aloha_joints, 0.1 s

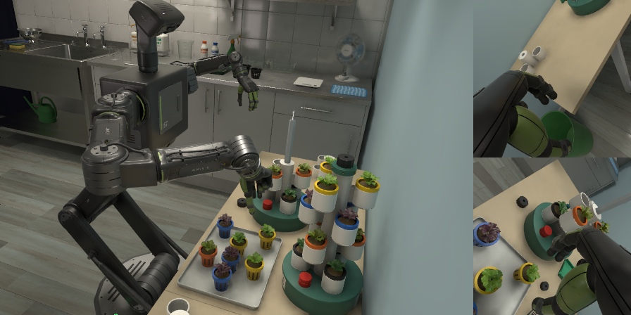R joints 88 61 -86 103 116 -62 -65, 458 -202 188, 21 2 -98, -11 99 0, 63, tips 15 7 125, 24 86 126, 7 86 125, -10 40 66, -22 39 59. L joints 106 128 -89 108 113 -82 -50, 204 538 212, 0 0 -100, -86 50 0, 62, tips 15 -9 125, 24 -85 125, 6 -85 125, -10 -40 66, -21 -39 59. Torso joints 382. Base. Camera 649 -1027 734, -26 86 -44, 95 32 6
[1.856, 2.241, -1.558, 1.878, 1.971, -1.430, -0.871, 0.64, 0.015, -0.009, 0.125, 0.024, -0.085, 0.125, 0.006, -0.085, 0.125, -0.010, -0.040, 0.066, -0.021, -0.039, 0.059, 1.529, 1.069, -1.509, 1.791, 2.020, -1.091, -1.133, 0.66, 0.015, 0.007, 0.125, 0.024, 0.086, 0.126, 0.007, 0.086, 0.125, -0.010, 0.040, 0.066, -0.022, 0.039, 0.059, 0.382, 0.000, 0.000, 0.000]

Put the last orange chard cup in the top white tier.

[1.856, 2.241, -1.557, 1.879, 1.970, -1.430, -0.871, 0.64, 0.015, -0.008, 0.125, 0.024, -0.086, 0.125, 0.006, -0.085, 0.125, -0.010, -0.040, 0.066, -0.021, -0.039, 0.059, 1.457, 1.236, -1.485, 1.900, 2.058, -1.102, -1.325, 0.66, 0.016, 0.007, 0.125, 0.024, 0.086, 0.126, 0.007, 0.086, 0.125, -0.010, 0.040, 0.066, -0.021, 0.039, 0.059, 0.382, 0.000, 0.000, 0.000]
